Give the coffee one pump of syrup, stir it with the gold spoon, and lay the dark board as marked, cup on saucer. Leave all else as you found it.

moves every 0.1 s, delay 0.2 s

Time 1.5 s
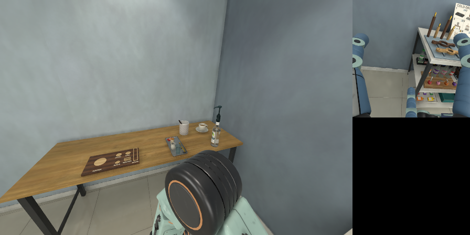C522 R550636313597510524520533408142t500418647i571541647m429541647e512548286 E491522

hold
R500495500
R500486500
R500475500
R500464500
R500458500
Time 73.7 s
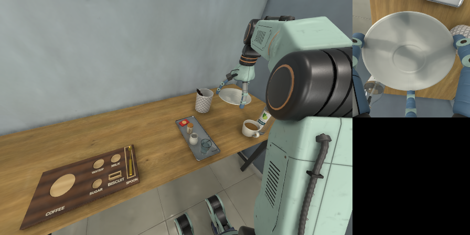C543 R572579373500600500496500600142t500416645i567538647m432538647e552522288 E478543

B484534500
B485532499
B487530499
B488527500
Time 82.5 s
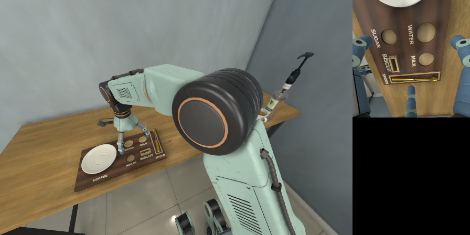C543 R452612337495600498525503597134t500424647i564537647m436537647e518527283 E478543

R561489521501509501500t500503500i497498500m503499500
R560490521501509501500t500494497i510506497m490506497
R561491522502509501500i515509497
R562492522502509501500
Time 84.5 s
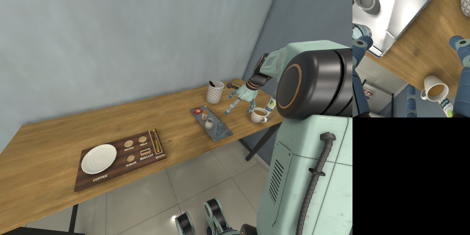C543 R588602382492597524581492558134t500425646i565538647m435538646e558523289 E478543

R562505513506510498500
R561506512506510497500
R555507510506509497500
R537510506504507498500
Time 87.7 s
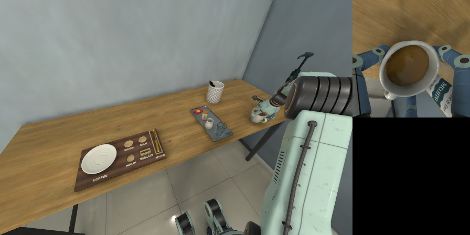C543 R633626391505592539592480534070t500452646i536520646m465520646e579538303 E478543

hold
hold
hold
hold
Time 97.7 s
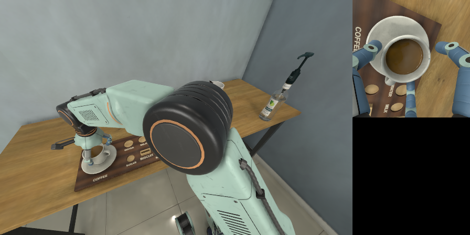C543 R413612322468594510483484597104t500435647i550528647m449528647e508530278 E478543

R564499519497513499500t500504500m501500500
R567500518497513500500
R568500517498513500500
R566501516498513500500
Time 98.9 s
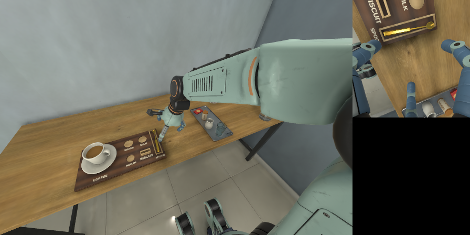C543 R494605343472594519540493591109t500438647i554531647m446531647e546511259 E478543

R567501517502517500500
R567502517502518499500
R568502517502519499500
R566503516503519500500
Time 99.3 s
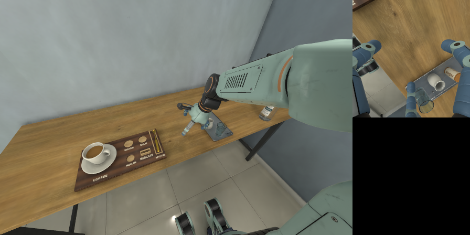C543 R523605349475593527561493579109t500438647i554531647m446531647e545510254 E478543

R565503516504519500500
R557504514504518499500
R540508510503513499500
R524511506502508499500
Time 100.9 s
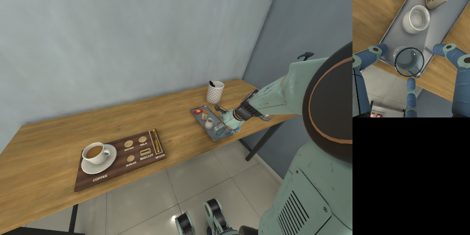C543 R564620359489591541587489547081t500449647i541523647m459524647e546513267 E478543

R500505500t500512500i489494500m511494500
Rt500512500i495497500m509495500
Rt500512500i495497500
Rt500501500i496498499m503498499
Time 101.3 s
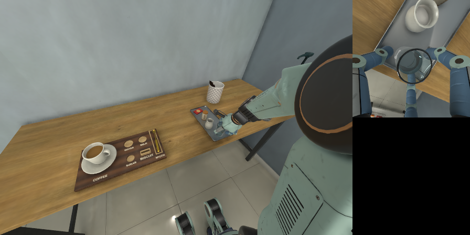C543 R564625359489591541587489547055t500460647i528516647m471517647e547514270 E478543

Rt500503499i491495497m507495497
Rt500504498i490493496m509493496
Rt500506498i491495497m509495497
Ri493496497
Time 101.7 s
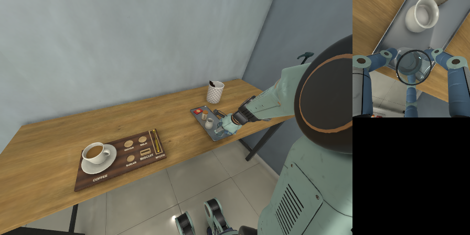C543 R564625359489591541587489547046t500465647i525515647m475514647e547514270 E478543

hold
Rm508496497
R500498500
R498492500
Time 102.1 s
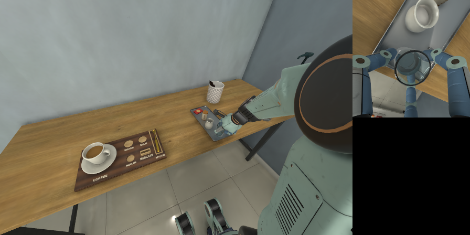C543 R564625359489591541587489547045t500465647i524514646m475514647e547514270 E478543

R494485499500499500500
R482485497500497500500
R469488496500495500500
R458491495500493500500
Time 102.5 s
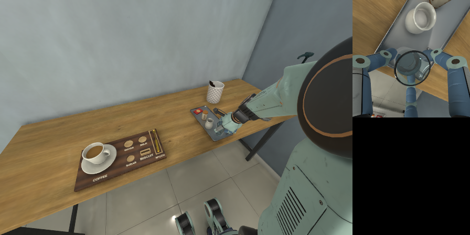C543 R563622359489591541587489548045t500465647i524514646m475514647e546513268 E478543

R453493494500492501500
R451494494500492501500
R450493494500492501500
R451494493500492500500
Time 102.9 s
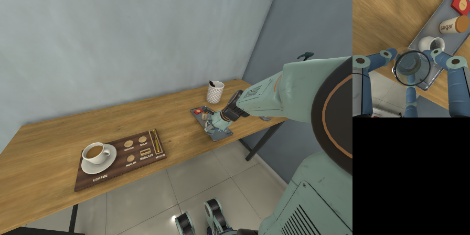C543 R547618357486591540582489556045t500465647i524514646m475514647e545511261 E478543

R450494493500492500500
R451494493500492501500
R450495494500492501500
R451496494500492501500
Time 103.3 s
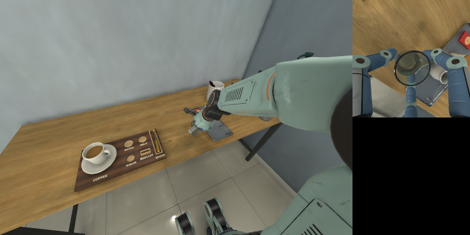C543 R525615354482591538575488565045t500465647i524514646m475514647e545511258 E478543

R450497493499491501500
R451497493499491501500t500506498i494496498
R451498494500492501500
R450499494500492501500
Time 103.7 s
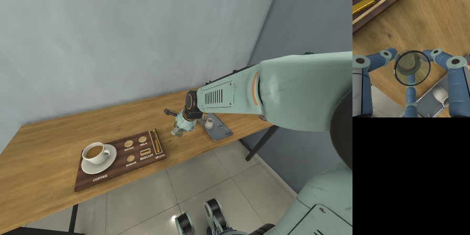C543 R503613351477591535567488574045t500465647i524514646m475514647e545511260 E478543

R451500493500492501500
R450501493500492501500
R451501493500492501500
R450501493500491501500
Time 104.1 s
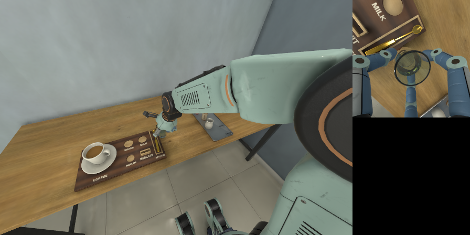C543 R482613348473591532557489581045t500465646i524514646m475514647e541513266 E478543

R451501493500491501500
R451502493500492501500
R452502494500492501500
R456502494500493500500
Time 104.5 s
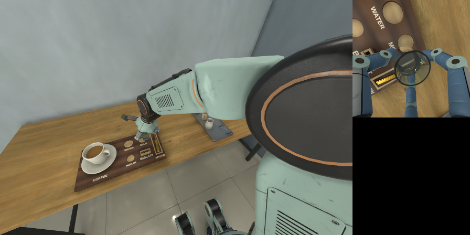C543 R460613345469591528547489588045t500465646i524514646m475514647e533517273 E478543

R464504495500494500500
R477508497500496501500
R489512499500498501500
R496507499
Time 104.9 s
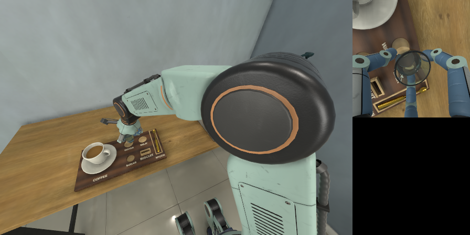C543 R441615343466591525537488592045t500465646i524514646m475514647e524522278 E478543

R499502499m507495497
hold
hold
R502504502499500499500
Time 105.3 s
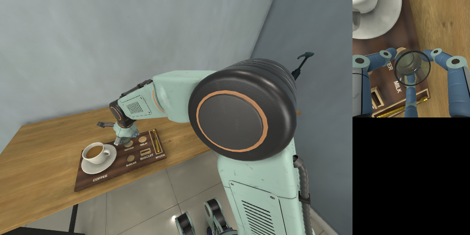C543 R438618342465591524536489593045t500465646i524514646m475514647e521523279 E478543

R502508503499500498500
R501509503499500498500
R501508501i495496499m508495497
R501507500
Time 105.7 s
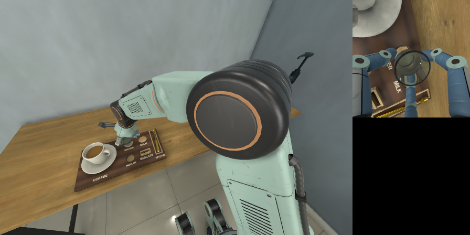C543 R438620343467591524536489593045t500465646i524514646m475513647e520524280 E478543

R500505500
R500503500
hold
hold
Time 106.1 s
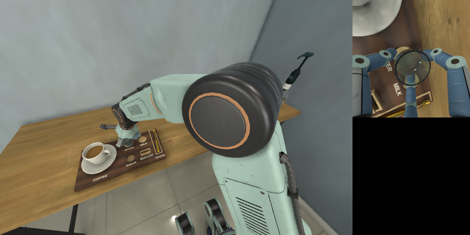C543 R438623343467592523536489593045t500465646i525514647m475513647e519525281 E478543

Rt500503499i497498499m504497499
R500499500t500499500i499500500m500499500
Rt500498500i502501500m498501500
R500497500t500496500i504502500m496502500
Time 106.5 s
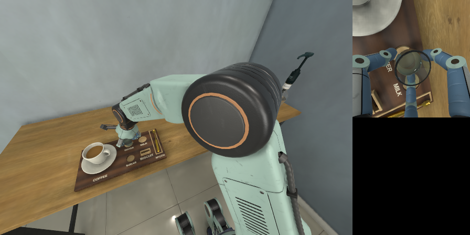C543 R438623343467592523536489593045t500465646i525514647m475514646e519525281 E478543

R500491500t500496500i504502500m496503500
R500482500i505503500m495503500
R503469500500499500500t500502500i505503500m495503500
R510461500499498501500i504503500
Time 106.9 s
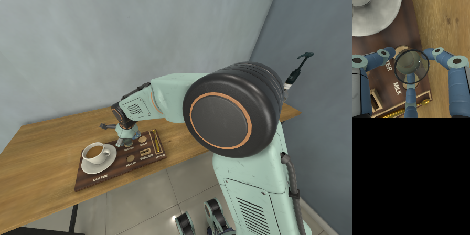C543 R438621343467592523536489593053t500461646i528515647m472515647e520525281 E478543

R529470500497494502500t500502500m498502500
R547490500495490503500
R556504500493489504500
R557514500492489503500
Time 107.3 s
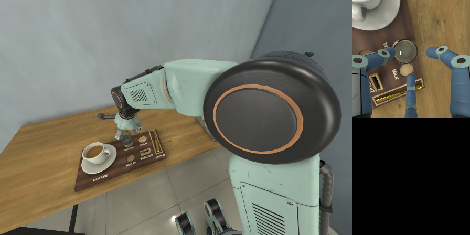C543 R444608343465592520532491594059t500462646i533519647m467518647e527520277 E478543

R548521500493489502500
R537525500494491501500
R521525500
R507520500
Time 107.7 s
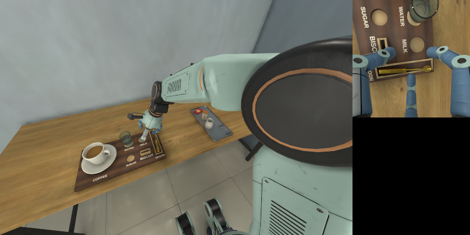C543 R467613342458591504516503599060t500462646i533519647m467519647e536517275 E478543

R501511499
hold
R500501500
hold
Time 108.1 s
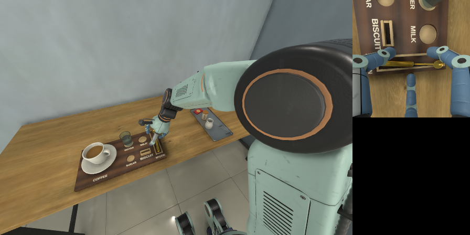C543 R473621342458591500512506599060t500462646i533519647m467519647e535518278 E478543

R499501500
R498505499500499500500
R497509498
R497509498
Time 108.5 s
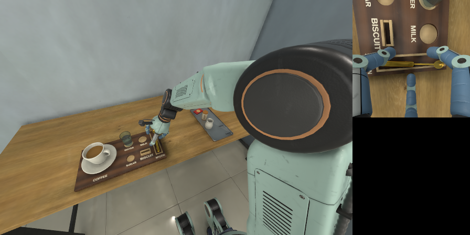C543 R472621342458591500512506599060t500462646i533519647m467519647e535518278 E478543

R497507498
R496504498
R495501498
R495500498
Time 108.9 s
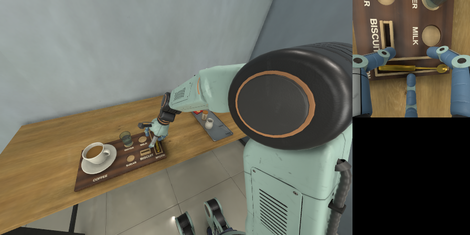C543 R471625341458591499511506599060t500462646i533519647m467519647e534519280 E478543

R496500498
R497500499
hold
hold
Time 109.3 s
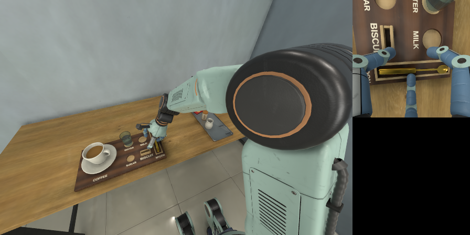C543 R469625340458591499511506599060t500462646i533519647m467519647e533520280 E478543

hold
R506491502t500489500i510506500m490506500
R514482505499503499500
R531484509498510497500t500491500
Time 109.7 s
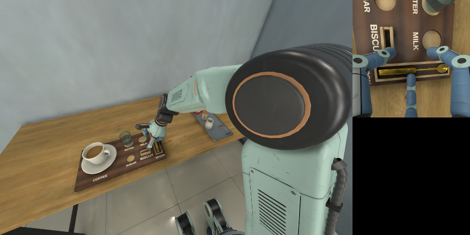C543 R469625340458591499511506599060t500462646i533519647m467519647e533520280 E478543

R547491513496517494500
R558496516495522493500
R562499518496525492500
R564499521496526491500
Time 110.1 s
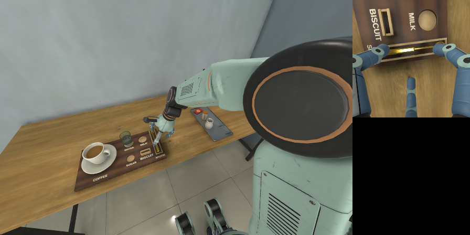C543 R482619344462592502525508596082t500451646i543524647m458525647e538517276 E478543

R563498522496526492500
R561497524497526492500
R562496527497527491500
R561495530497527492500
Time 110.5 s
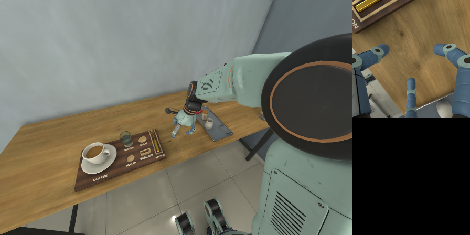C543 R509618352474596508560510580083t500451646i543525647m457525647e542516274 E478543

R558494531498526492500
R556493530499526492500
R549494527500523493500
R535501519500516494500
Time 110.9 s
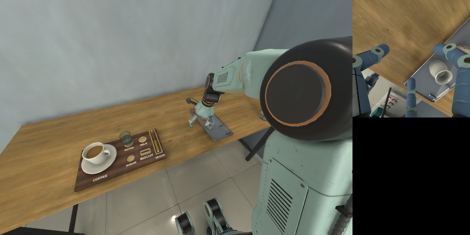C543 R535616365489599511587504550083t500451646i543525647m457525647e544518279 E478543

R521507512500510496500
R508506506
R503503501500501499500
hold
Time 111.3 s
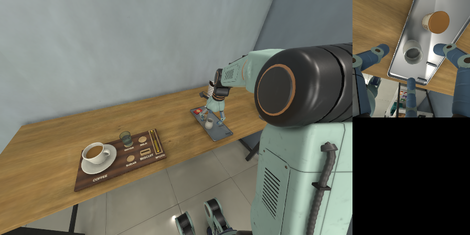C543 R551616373499599512596498526083t500451646i543525647m457525647e546521286 E478543

R500500500
Rt500506500i495497500m505497500
R501505500t500512500i490494500m510494500
R503511499t500512500i490494500m510494500
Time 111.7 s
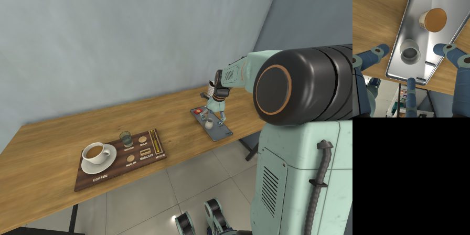C543 R552617374500599512597497525083t500451646i543525647m457525647e546521286 E478543

R502515500t500512500i489494500m510494500
R501516500t500512500i489494500m511494500
R500513500t500512500i489494500m511494500
R500509500t500512500i489493500m511493500
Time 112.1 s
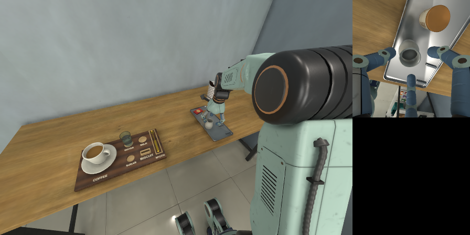C543 R553621374500599512597497525058t500464647i533519647m467519647e546522288 E478543

R500504500t500500499i498499499m502499499
R500502500t500503498i494496497m505497497
Rt500504498i493496496m505497497
Rt500503499i496498498m502499499
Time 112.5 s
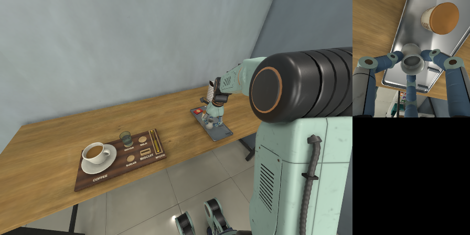C543 R553625373500599512597497525035t500476647i523514648m479512647e547523289 E478543

Ri496497498m502499499
hold
hold
Ri497497499
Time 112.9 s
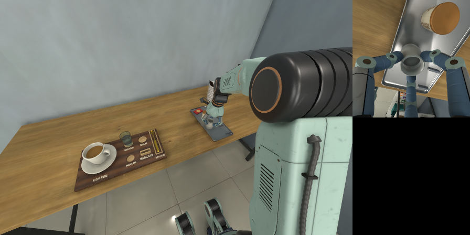C543 R553625373500599512597497525034t500475646i522513646m479512645e546523289 E478543

hold
hold
hold
hold
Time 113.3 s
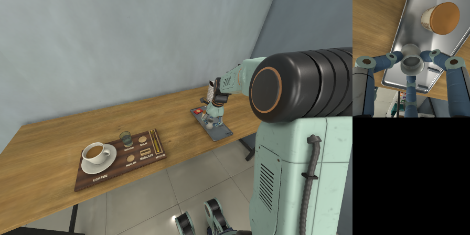C543 R553625373500599512597497525034t500475646i522513646m479512645e546523289 E478543

hold
R499492500
R495485499500499500500
R483483498500496500500
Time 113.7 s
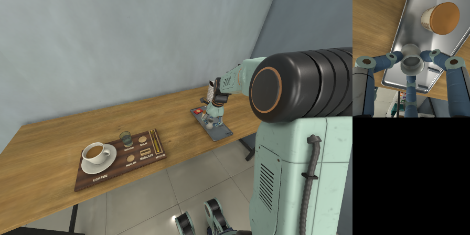C543 R553625373500599512597497525034t500475646i522513646m479512645e546523289 E478543

R470485498500494500500
R459486498500491500500t500503499i496497498m503499499
R454487497500490500500t500504499i495496498m504498499
R453488497500490500500t500505499i494496498m505498499
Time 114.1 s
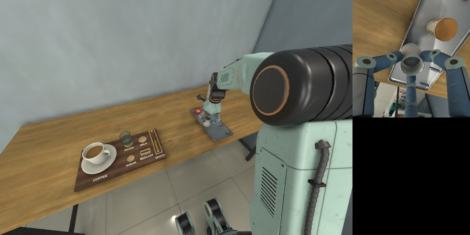C543 R546618373500599512595497530033t500475646i522513646m479512645e545521286 E478543

R453489497500489501500
R452490496500489501500t500505498
R452491493500489501500m504498498
R451493492500489500500
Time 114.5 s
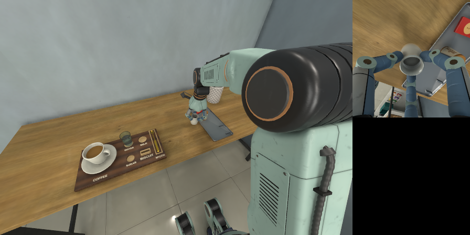C543 R525613372498599512589496545033t500476646i522513646m480512646e541520284 E478543

R452495490499489500500
R453497488499489501500
R453498486500489501500
R453500484500489501500
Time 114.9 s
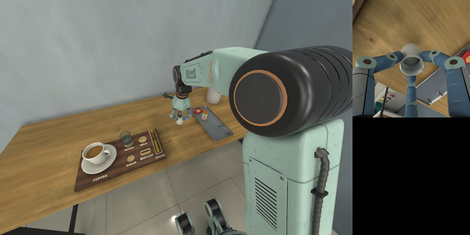C543 R504610368497599511581496559032t500476646i522513646m480512645e536521284 E478543

R455503482500489501500
R456505481500489501500
R456505480500489500500
R456506479500489500500
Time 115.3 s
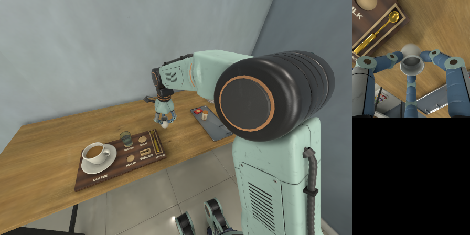C543 R484610361494599510570497572032t500476646i522513646m480512645e530523284 E478543

R457507478500489501500
R462507481500490501500
R468508484499492501500
R480511490499495500500
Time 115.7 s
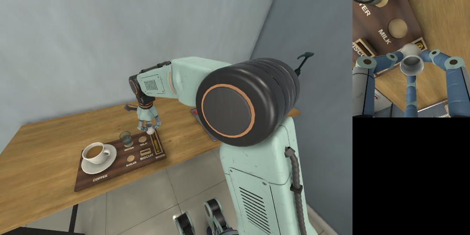C543 R465613353493599509557496582032t500476646i522513646m480512645e524525284 E478543

R491512496
R497508499
R499502500500500501500
R500500500
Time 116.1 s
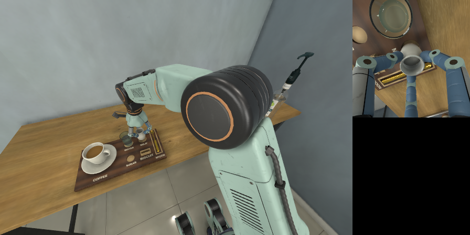C543 R455618348492599508550497587032t500476646i522513646m480512645e519528286 E478543

hold
R501501500
R501506501499500498500
R501511501498500497500
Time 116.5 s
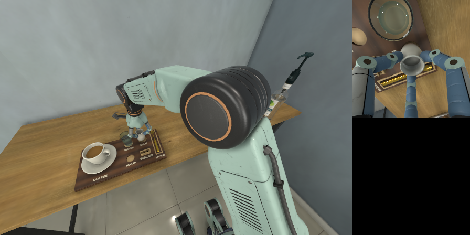C543 R455618348491599508550497587032t500476646i522513646m480512645e519528286 E478543

R500512501
R500509501
R500506500
R500505500
